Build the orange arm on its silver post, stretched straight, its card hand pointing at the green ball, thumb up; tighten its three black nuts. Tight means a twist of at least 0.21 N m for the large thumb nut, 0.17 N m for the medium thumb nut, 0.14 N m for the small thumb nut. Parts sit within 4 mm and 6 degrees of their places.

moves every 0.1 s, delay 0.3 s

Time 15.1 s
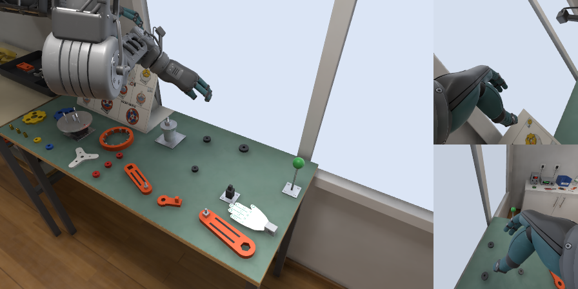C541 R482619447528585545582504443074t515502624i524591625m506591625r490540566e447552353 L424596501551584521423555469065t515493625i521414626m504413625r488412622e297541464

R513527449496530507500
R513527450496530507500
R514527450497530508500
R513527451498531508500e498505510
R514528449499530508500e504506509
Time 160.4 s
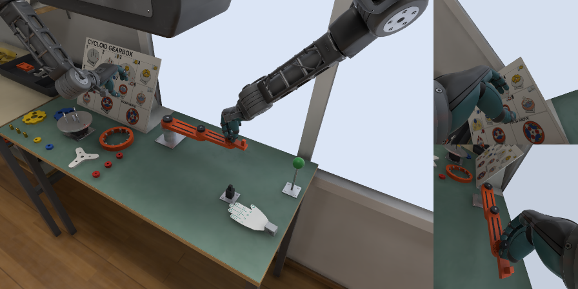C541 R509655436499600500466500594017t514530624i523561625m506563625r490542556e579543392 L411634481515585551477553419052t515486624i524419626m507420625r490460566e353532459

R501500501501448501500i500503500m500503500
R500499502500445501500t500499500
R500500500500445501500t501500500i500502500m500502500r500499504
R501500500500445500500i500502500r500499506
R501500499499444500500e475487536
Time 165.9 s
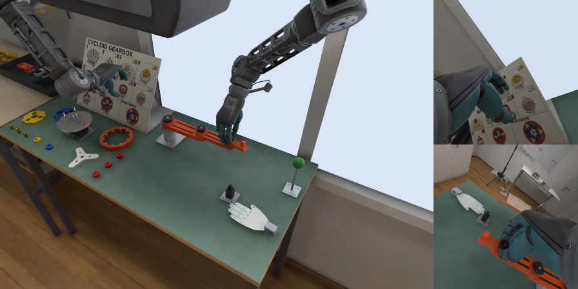C541 R510656435500600500438500422021t515528624i524564625m507564625r490540566e562545408 L411634481515585551477553419052t515486624i524419626m507420625r490460566e353532459

R499499501500553501500m500492497r500500497
R499499501501539501500i499493498r500500497
R499498501501524501500m500492497
R499499501500516501500r500500497
R498500500500515500500r500501497
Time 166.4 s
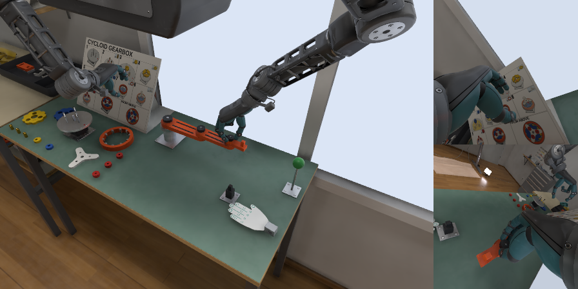C541 R510656435501600499400501505017t515531623i524562625m506564625r490540563e578543394 L411634481515585551477553419052t515486624i524419626m507420625r490460566e353532459

R498500500500515500500
R499498502501514500500r500501497e487476533
R500499502500515500500e493488516
R500500501500522500500e499498502
R499500501500533500500r500501499e503506493
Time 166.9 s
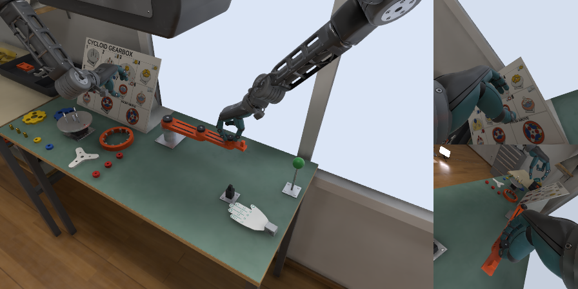C541 R509655435500600499408500540017t514530624i524561625m506563625r490541559e578535401 L411634481515585551477553419052t515486624i524419626m507420625r490460566e353532459

R499500500500542500500e507517479
R499500499500548500500e510534459
R499500499500548499500t502511497i499496499m500495498e507544446
R500501499500533499500t501503500i500499500m500498500e502535457
R501500500500510499500t500499500i500501500m500501500e501517474
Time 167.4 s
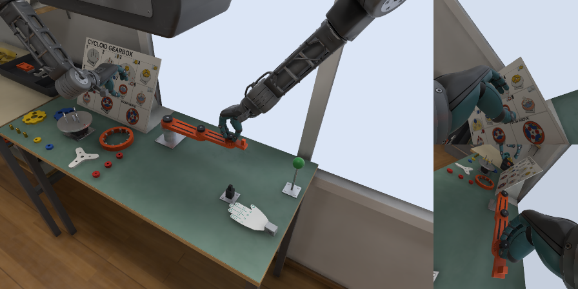C541 R509655436499600500432500573017t514530624i524561624m506563625r490542556e577535402 L411634481515585551477553419052t515486624i524419626m507420625r490460566e353532459

R502500502500480500500t500496500i500503500m500503500e507498489
R501500500500458500500
R501500501501447501500
R500499501500445501500
R501500500500445501500i500502500m500501500r500498504
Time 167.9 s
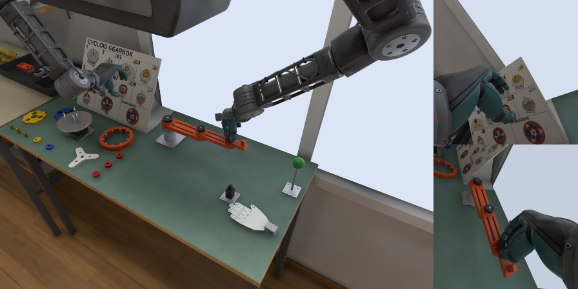C541 R509655436500600499476501597020t514528624i524562625m506564625r490543556e580547385 L411634481515585551477553419052t515486624i524419626m507420625r490460566e353532459

R501500500500444500500t501500500i500503500r500499505e477478544
R501500499499444500500m500501500r500499505e476490533
R500500499499444500500m500501500r500499504e477503521
R501501499499445499500r500499503e479515510
R501501499499445499500r500499503e477522505
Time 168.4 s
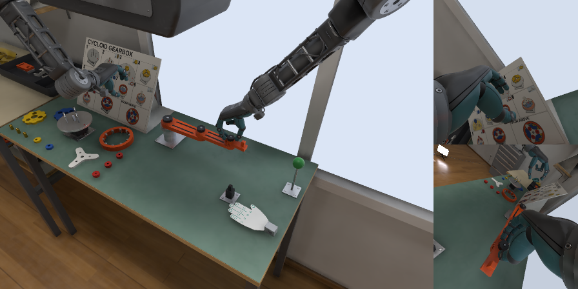C541 R509655436500600501407499538025t514526624i524565625m506567625r490541558e576533404 L411634481515585551477553419052t515486624i524419626m507420625r490460566e353532459

R502501499499445499500e474525503
R502500499499449499500t500503500i500497500m500495500r500500503e473523503
R502500500500466499500t500503501r500500502e481516501
R501501500500489499500t500503501i500497501m500495500
R501501500500519499500t500503500i500497500m500497500
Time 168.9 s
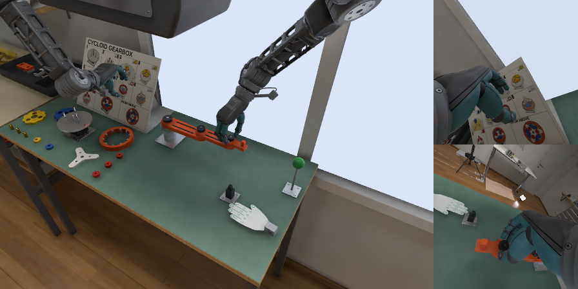C541 R510655435499600500424500435027t515526624i524567625m506568625r490540564e564541410 L411634481515585551477553419052t515486624i524419626m507420625r490460566e353532459

R500500499500542499500i499500500m500498499
R501500499499553500500t501508498i499498499m500496498r500500498
R500499500500555500500t502514496i499495498m500493497r500500497
R500499501500555500500t503516495i500494498m499492497
R500499500500552501500t502516495i500493498m499491497r500500497
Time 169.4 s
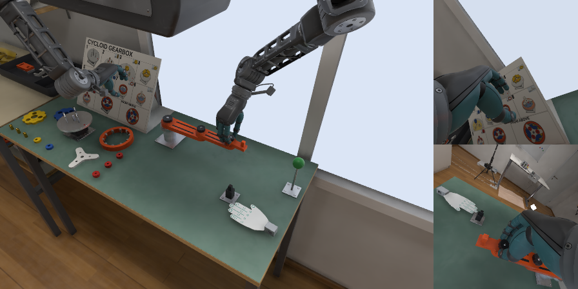C541 R510656435501600500424501435020t515528624i524564625m506564626r490540566e565545405 L411634481515585551477553419052t515486624i524419626m507420625r490460566e353532459

R499499500500538501500r500500497
R499499500501524501500
R499499501501516500500r500500497
R498499501500514500500
R498499501500514501500r500501497
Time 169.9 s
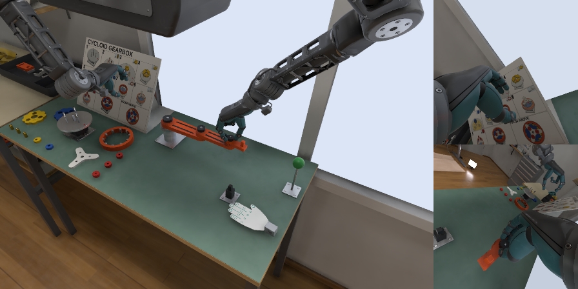C541 R510656435500600499401501514017t515531624i524563625m506563625r490540563e579542394 L411634481515585551477553419052t515486624i524419626m507420625r490460566e353532459

R499499501500514501500e488479531
R499499501500515500500e491486521
R500500502500520499500t502516495r500501498e497496506
R499501500500529500500e502505494
R499501500500534500500e505512486
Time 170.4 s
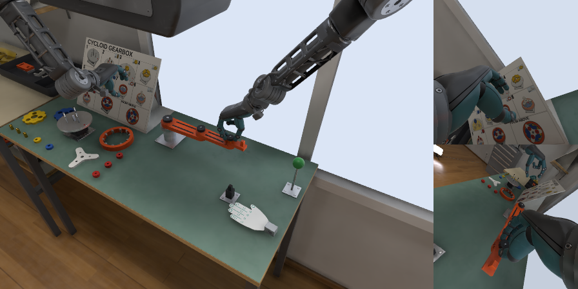C541 R510655435500600499409500542017t515530624i524562625m506562625r490541558e577533403 L411634481515585551477553419052t515486624i524419626m507420625r490460566e353532459

R498500500500541500500r500502499e509524471
R498499500500548499500t502515496e508540451
R499500498500540499500t501507498i499498499m500496498r500501500e504540450
R500500498500523500500t501500500i500501500m500501500r500499501e500526467
R501500501500495500500t500498500i500503500m500502500e504509481
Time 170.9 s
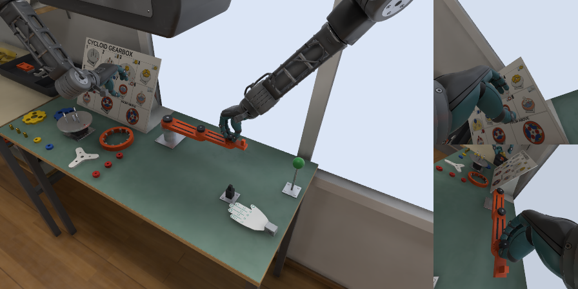C541 R510655436499600500446500584017t515530624i524562624m506562625r490542556e578537399 L411634481515585551477553419052t515486624i524419626m507420625r490460566e353532459

R501500501500467500500t500496500i500504500m500504500e508490500
R500500500501451500500i500503500m500503500
R501500501501446500500t500498500i500501500m500502500
R500500500500445501500i500501500m500502500r500499503
R501500500499445501500i500501501r500499505
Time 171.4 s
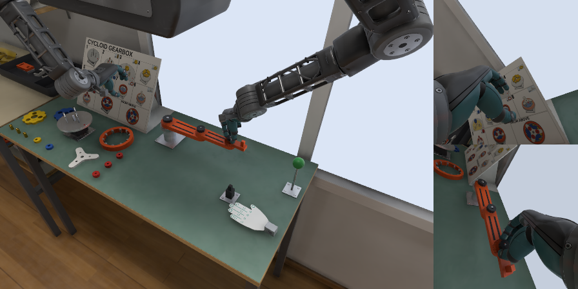C541 R509656435500600499460501592022t515528624i524565624m506565625r490542556e581546385 L411634481515585551477553419052t515486624i524419626m507420625r490460566e353532459

R501500500499445500500r500499505e475483541
R500500500499444500500i500501501r500499506e476497527
R501501498499444499500i500501500r500499505e479510513
R502501499499445499500e478519506
R502501499499445499500e475523504
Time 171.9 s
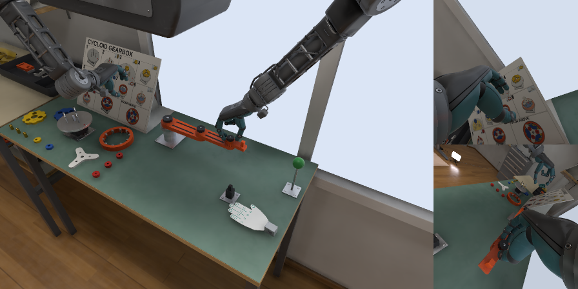C541 R509655436499600501402499519027t515526624i524567625m506568625r490541561e574533406 L411634481515585551477553419052t515486624i524419626m507420625r490460566e353532459

R501501500500445499500e472525504
R501500500500459499500e478519503
R501500500499480499500
hold
hold
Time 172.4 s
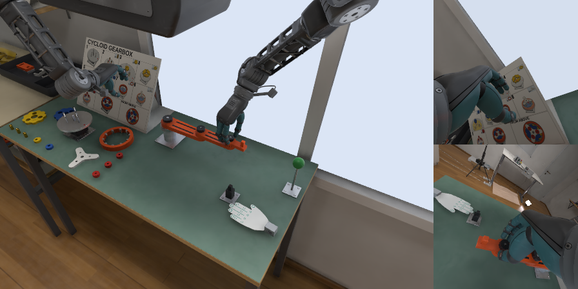C541 R510656435499600501431500428028t515526624i524568625m506568625r490540566e563542410 L411634481515585551477553419052t515486624i524419626m507420625r490460566e353532459

hold
hold
hold
Re499496503
Re498492507
R500500500t500504500i500495500m500495500e497491509
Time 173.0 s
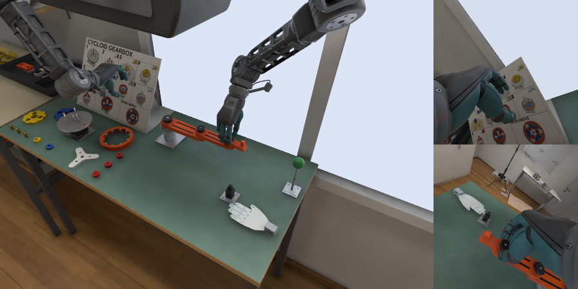C541 R510656435500600500445500417028t515526624i524568625m506568625r490540566e559544410 L411634481515585551477553419052t515486624i524419626m507420625r490460566e353532459

R499500500500498500500e497495505
R498499499t500504500i500495500m500495500e500501499
R498499499500517500500i500499500m500499500e516510481
R500500500500539500500t500505498i499498499m500497498
R501501500500552500500t501512496i499495498m500495497r500500497
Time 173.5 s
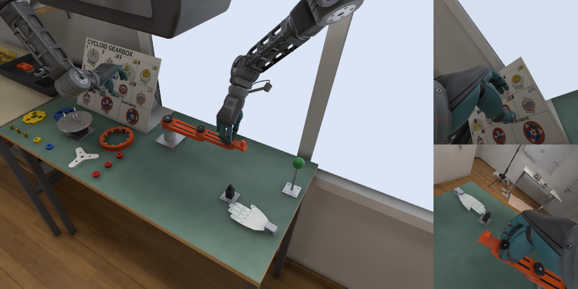C541 R510656435500600500446500416021t515528624i524564625m506564626r490540566e558542413 L411634481515585551477553419052t515486624i524419626m507420625r490460566e353532459

R500500501500555500500t502516495i499492497m500492496
R499499501501555500500i499493498r500500497
R499499501501553500500t502514496r500500497
R499499501501540501500m500493498
R499499500500525502500r500500497
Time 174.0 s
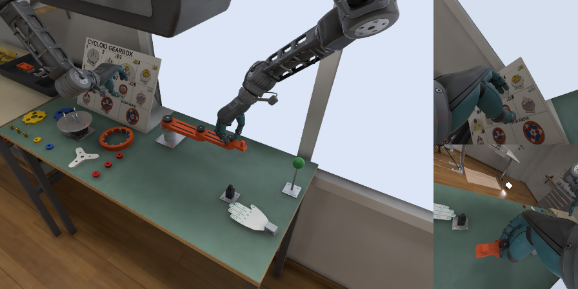C541 R510656435501600499403501476017t514530623i524562625m506563624r490540563e572544400 L411634481515585551477553419052t515486624i524419626m507420625r490460566e353532459

R499499500500517501500r500501497
R499499500500515500500
R499499501500514500500
R499500501500514500500r500501498
R499500501501514500500e492487518
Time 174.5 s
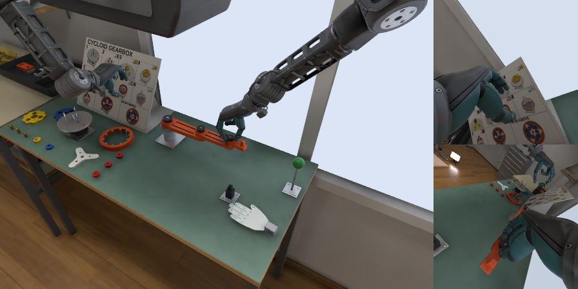C541 R509655435500600499405500532017t514530624i524562625m506563625r490541559e579539396 L411634481515585551477553419052t515486624i524419626m507420625r490460566e353532459

R500500502501520500500e498497504
R499500500500530500500t503515496r500501499e503505494
R499500500500538500500e506514484
R499500500500545500500e509529466
R499500500500549500500t502513497i499496499m499495498e508543447
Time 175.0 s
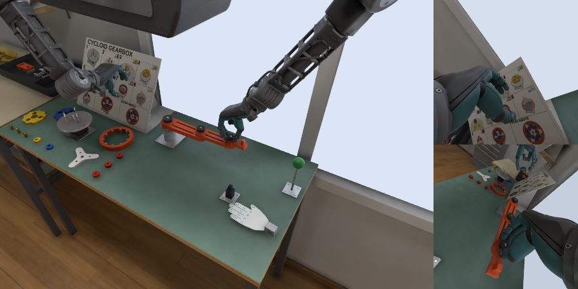C541 R509655436499600500420499560017t514530624i523562625m506562625r490542557e576532405 L411634481515585551477553419052t515486624i524419626m507420625r490460566e353532459

R500501499499537499500t501506498i500498499m500498499e503539452
R500501499499518499500t500499500i500501500m500501500e500523470
R501500501500489499500t500497500i500502500m501502500e505505484
R500500500501463500500t500496500i500503500m500503500
R501500501501449501500t500498500
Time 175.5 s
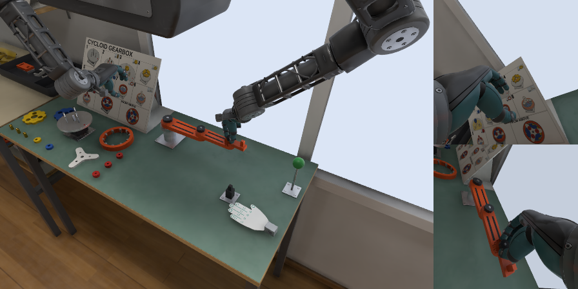C541 R509656435500600499479501598018t514530624i524562625m506563625r490543556e579546388 L411634481515585551477553419052t515486624i524419626m507420625r490460566e353532459

R501499502500445501500
R500500500500445501500i500502500m500502500r500498504
R501500499499445500500m500502500r500499505
R500500499499445500500r500499505e475486537
R500499501499445500500i500501500r500499505e477500522
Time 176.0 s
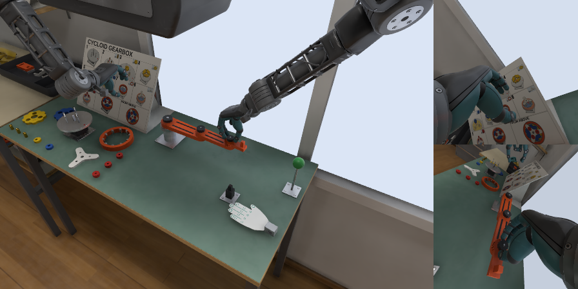C541 R509655436500600500420500559025t514526624i524565625m506566625r490543556e580539394 L411634481515585551477553419052t515486624i524419626m507420625r490460566e353532459

R501501498499444499500t501500500r500499504e479513511
R501501499499444499500r500499504e478520506
R501501500499445499500i500501500e475524504
R501500500500447499500t500502500i500499500m500497500r500500502e473524503
R501500500500461500500t500504500i500497500m500495500e479518501
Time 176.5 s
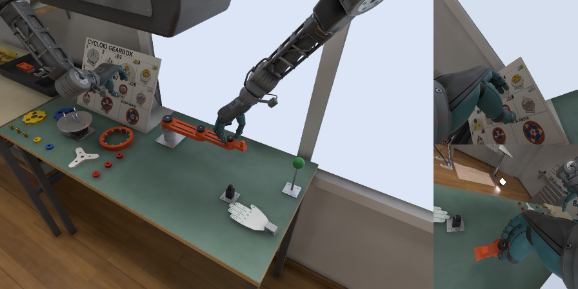C541 R509655435500600501406500465027t515526624i524567625m506568625r490540564e570535409 L411634481515585551477553419052t515486624i524419626m507420625r490460566e353532459

R501500500499481499500
R501501499499511499500t500503500i500497500m500496500
R500500500500537499500t500498500i500497500m500501500
R500500499500551500500t500501500i500501501m500499500
R499500500500555501500t501507499i500499500m500496499r500500498
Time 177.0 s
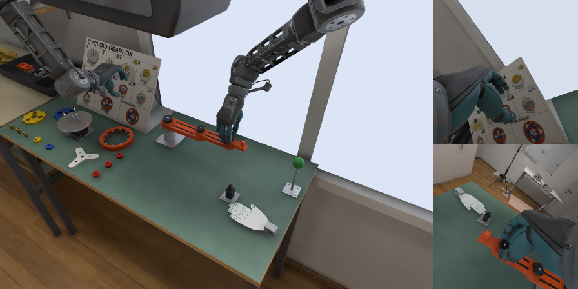C541 R510655436500600500445500416021t515528624i524565625m506564625r490540566e559544410 L411634481515585551477553419052t515486624i524419626m507420625r490460566e353532459

R499500500500556501500t501514496i499496498m500492497r500500497
R500499500500555500500t502516495i499494497m500492496
R500499500501542501500i499494498r500500497
R499498501501527501500t502515496i499493499m499491497r500500497
R499499500500518501500
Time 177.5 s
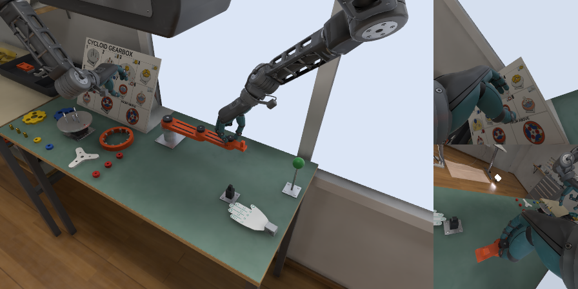C541 R510656435501600499400501492018t515531624i524564625m507563625r490540564e574544397 L411634481515585551477553419052t515486624i524419626m507420625r490460566e353532459

R498499501500515501500i499492498r500500497
R498500500500514500500
R498499501500514500500
R500499502501514500500t502516495i499494498r500501497e490484523
R500500501501518500500e498496505
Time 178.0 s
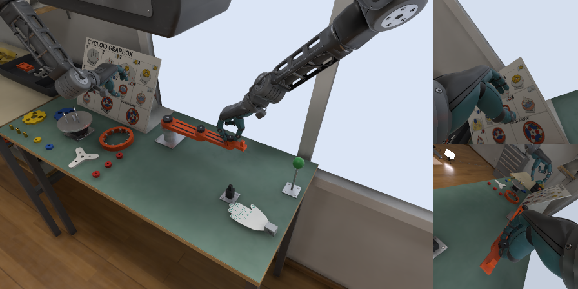C541 R510656435500600499406500534017t515531624i524563625m506562625r490540561e579538397 L411634481515585551477553419052t515486624i524419626m507420625r490460566e353532459

R499500500500526500500e502504496
R499500500500533500500m500493497r500501499e504509489
R499500500500539500500e508520476
R498500500500546500500e509537456
R499500499500544500500t502510497i499497499m500496498e506543447
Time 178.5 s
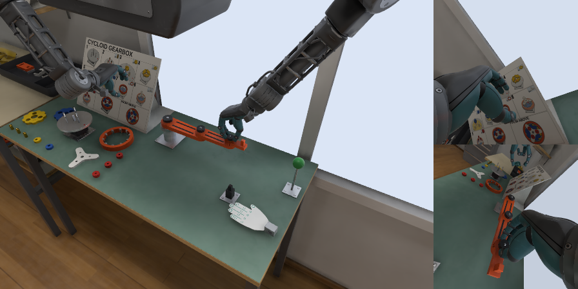C541 R510655436500600500426500567017t514530624i524562625m506561625r490542557e576532405 L411634481515585551477553419052t515486624i524419626m507420625r490460566e353532459

R499500499500529500500t501502500i500499500m500499500e501531460
R500500500500505499500t501498500i500502500m500502500e501514477
R501500502500475499500t500496500i500504500m500503500e507496493
R500501501500455500500m500504500
R501500501501446501500t500498500i500502500
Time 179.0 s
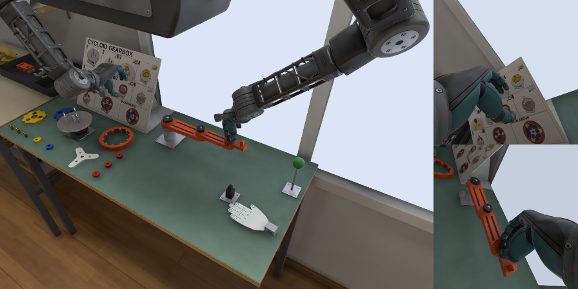C541 R509655435500600499480500598019t513529624i524563625m506563625r490542556e579547387 L411634481515585551477553419052t515486624i524419626m507420625r490460566e353532459

R500499501500445501500i500501500m500503500r500499503
R501500500499445501500r500499505
R501500500499445500500t501500500i500501501r500498506e476479543
R500499499499444500500t501500500i500501501r500499506e477493529
R500500498499444500500i500501500e478507517
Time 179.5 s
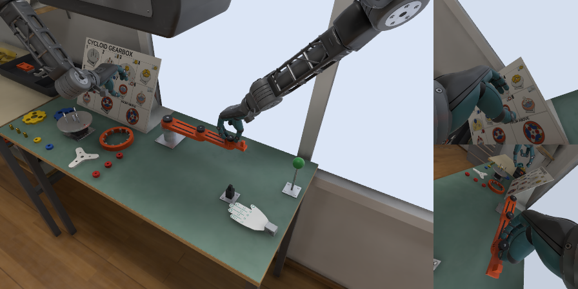C541 R509656436500600500414500552026t514525624i524566625m506567625r490542558e580538396 L411634481515585551477553419052t515486624i524419626m507420625r490460566e353532459

R501501499499445500500i500501500r500500503e479517508
R502501499499445499500e476522504
R502501499500445499500r500500501e473525503
R501500500500453499500r500500501e475521503
R501500500499474499500
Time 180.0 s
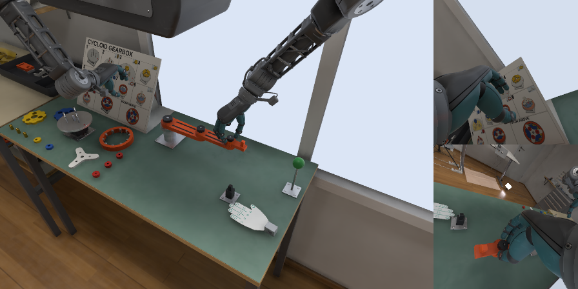C541 R509655435499600500410499456028t515525624i524568625m506568625r490540565e569536409 L411634481515585551477553419052t515486624i524419626m507420625r490460566e353532459

R501500500499491499500
hold
R500501500500500499500
hold
hold
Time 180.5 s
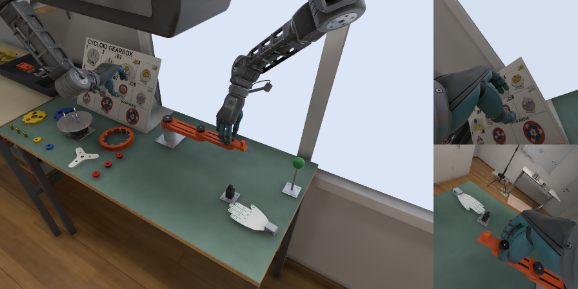C541 R510655435500600500445500417028t515525624i524568625m506568625r490540566e560544411 L411634481515585551477553419052t515486624i524419626m507420625r490460566e353532459

R500500499t500505500i500495500m500495500e502503496
R499500498500501500500e503505494
R499500498500503500500i500494500m500495500e505505493
R499500499500506500500t500499500i500494500m500499500e506505492
R499500500500511500500i500494500e509507487
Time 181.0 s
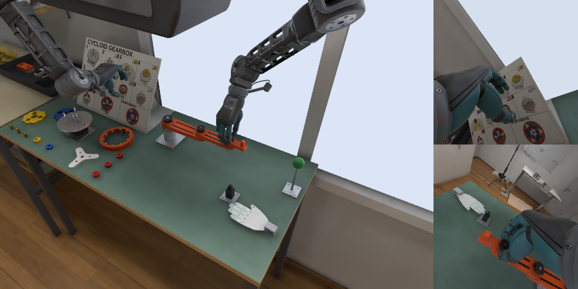C541 R510656435501600500445500417024t515527624i524566626m506566625r490540566e559545410 L411634481515585551477553419052t515486624i524419626m507420625r490460566e353532459

R498500499500516500500t501504499i499498499m500497499
R499500500500518500500t501512497i499497498m500495498r500500498e513506483
R499500501500519500500t502513497m500495498r500500497
R499500501500519500500t502509498
R499500502501519500500t502510498i499495499m500495498r500500497
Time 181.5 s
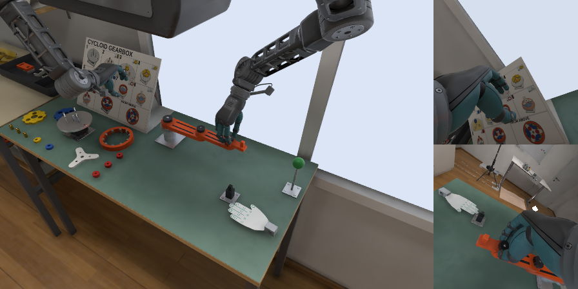C541 R509656435501600500430500429020t514527624i524561626m506563625r490540566e563547405 L411634481515585551477553419052t515486624i524419626m507420625r490460566e353532459

R499500502501519501500t501512497r500500497
R498500501500519501500
R498500501500519500500t501514496i499494498m499494498r500500497
R498500501501519500500t501515496i499493498
R498500501501519501500t501516495m500493497r500501497
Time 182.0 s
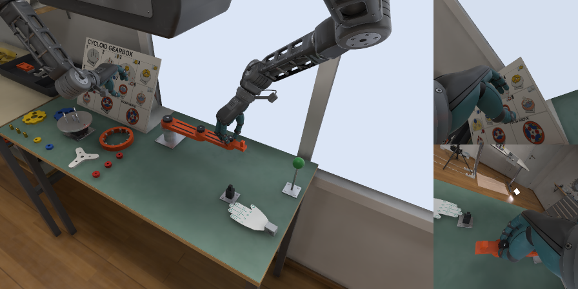C541 R509656435500600500410500457018t515529624i524562625m506562625r490540561e570549398 L411634481515585551477553419052t515486624i524419626m507420625r490460566e353532459

R498500501500518501500t501518495i498492498
R498500502500518500500t502518495r500501498
R498499502500518500500r500501498
R498499502501512501500i498494498
hold
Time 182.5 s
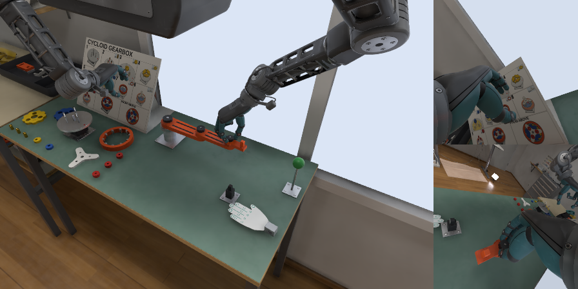C541 R509656435500600499401500489017t514529624i524560625m507561625r490541558e575549391 L411634481515585551477553419052t515486624i524419626m507420625r490460566e353532459

Rt506518495r500501499
hold
R498500502500499500500
R498500501500494500500
R498500501500490500500t504514496i499496498m499495498
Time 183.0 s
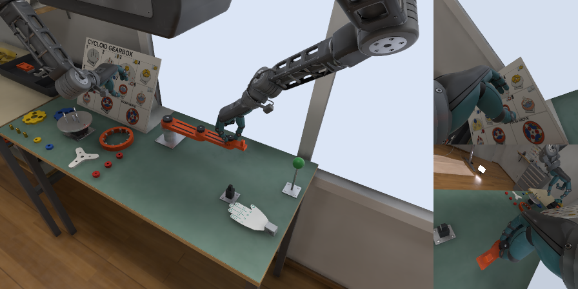C541 R509656435500600500400500503017t512529624i524560625m507562625r490542556e577548388 L411634481515585551477553419052t515486624i524419626m507420625r490460566e353532459

R499500501500491500500t501505499i500498499m500498499
R500500501500494500500t499499500i500501500m500501500
R501500501500495500500t499497500i500503500m501503500
R502500501500492500500t499495500i500505500m500505500
R502500500500481500500t500496500i500508500m500506500r500498505
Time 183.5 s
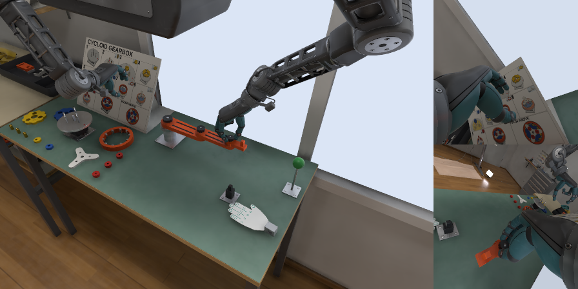C541 R509656435500600499400500492018t514528624i524561625m507562625r490543555e576548390 L411634481515585551477553419052t515486624i524419626m507420625r490460566e353532459

R501500500500469500500t501499500i500505500r500499506
R500500500500462500500r500500507
R500500500500460499500r500499506
R501500500500460499500t501501500
R501500500500464500500r500498503
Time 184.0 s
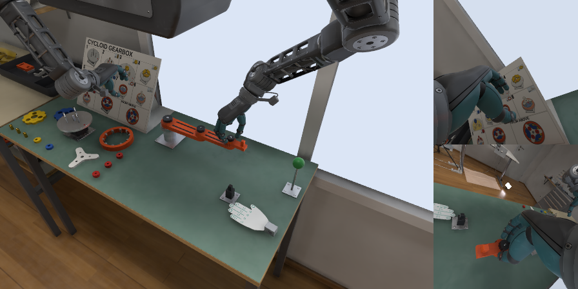C541 R510656435500600500406500466030t514524625i524568625m507568625r490541559e572549394 L411634481515585551477553419052t515486624i524419626m507420625r490460566e353532459

R501500500500477500500
Rr500500501
hold
hold
R498501499t500505500i500496500m499496500
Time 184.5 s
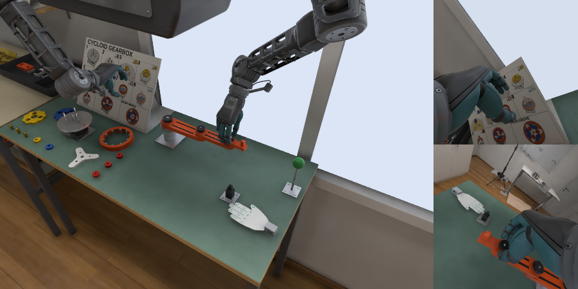C541 R510655436500600500445500417029t515525624i524568625m507569625r490540566e561549406 L411634481515585551477553419052t515486624i524419626m507420625r490460566e353532459

R497501498500501500500
R498501498500503500500t500505500i500496500m500496500
R499500499500506500500t500505500i500495500m500496500
R499500499500511500500t500500499m500496500
R499500499500516500500t500502499i499500500m500501500
R499500500500518500500t501509498i499498499m500498499r500500499
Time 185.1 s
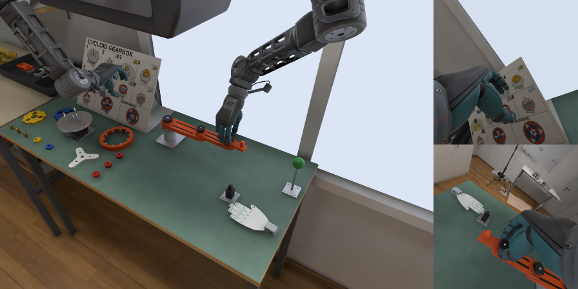C541 R509656435500600500444500417022t515529625i524565625m506565625r490540566e561549406 L411634481515585551477553419052t515486624i524419626m507420625r490460566e353532459

R499500501500519500500t502517496i499496498m500496498r500500497
R499500501500519500500t503519494i499492497m500492497
R499500501500519500500t503517495i499491497r500500497e511498490
R498500501500519501500m499492497r500500497
R498499501500519501500t505516495
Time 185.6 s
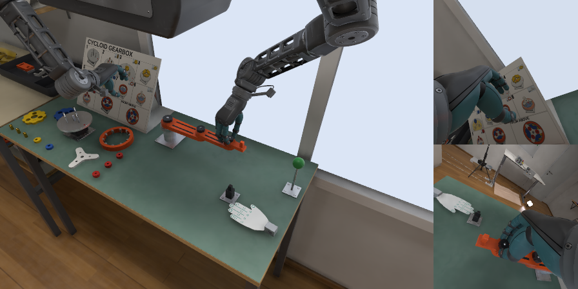C541 R509656435501600500423501436018t514531624i524564625m506564625r490540565e566549401 L411634481515585551477553419052t515486624i524419626m507420625r490460566e353532459

R498500501500519500500r500500497
R498500502501518500500
R498500503501514501500t507516495r500501497
R499500500500499500500
hold
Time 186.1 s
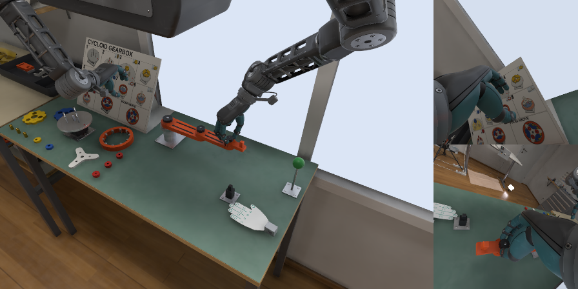C541 R509656435501600499407500463016t512532624i525563625m506564625r490540561e572549395 L411634481515585551477553419052t515486624i524419626m507420625r490460566e353532459

Rt509516495i497492498r500501498
R500500501
hold
hold
R499500502501504500500
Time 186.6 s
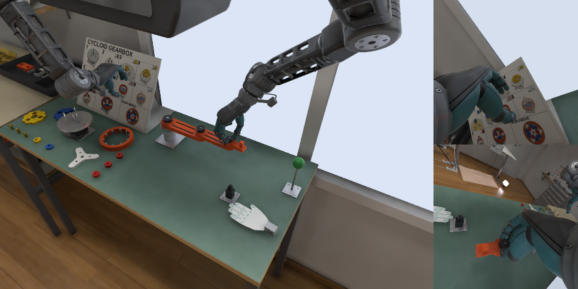C541 R509656434501600499404501471016t512532624i525563625m505563625r490541557e573549394 L411634481515585551477553419052t515486624i524419626m507420625r490460566e353532459

R498499503501509501500t509524491i497487495m500489495r500501500
R498499503501511501500t510527490i497486495m500488495
R498499502500511501500t510527489
Ri497486495
R498500502501503500500
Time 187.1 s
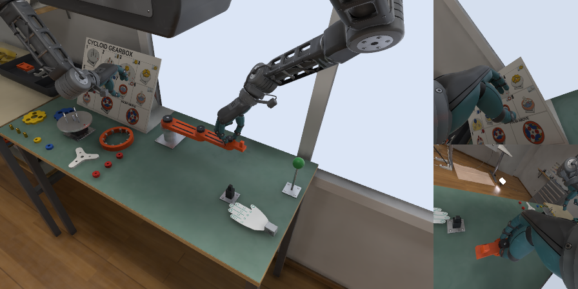C541 R509656435500600500403500478016t512532624i524563625m506562624r490543556e574549393 L411634481515585551477553419052t515486624i524419626m507420625r490460566e353532459

hold
hold
R499499504500494501500
R500499506500489501500t509521492i497489496m500492496
R501499506500491500500t503507498i499496499m500497499
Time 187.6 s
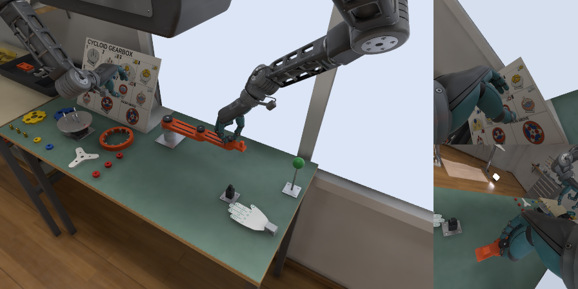C541 R509656435500600500401500485015t513532624i524563625m506562624r490543556e575548391 L411634481515585551477553419052t515486624i524419626m507420625r490460566e353532459

Rt499499500i500501500m500501500
R500499502t499497500i500503500m500503500
Rt499496500i500505500m500505500
Rt501493500i499508500m500508500r500498504
Rt502494500i499506500m500505501r500497506
